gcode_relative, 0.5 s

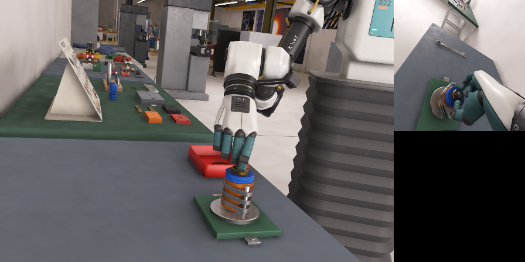R 509 -319 100, -1 0 -100, 99 13 -1, 14, tips 17 26 106, 17 68 107, 6 43 74, -10 40 65, -21 39 59. Base. Camera 1173 -292 333, -95 -17 -25, -20 97 11

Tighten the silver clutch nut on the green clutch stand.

G91 G1 X-1.4 Y-0.3 Z-1.6 A-0.2 B0.6 C-16.9 S4.1
M100 (thumb) 0.8 7.9 -2.8
M100 (index) 1.9 -9.7 -2.8
M100 (ring) 0.0 0.0 0.1
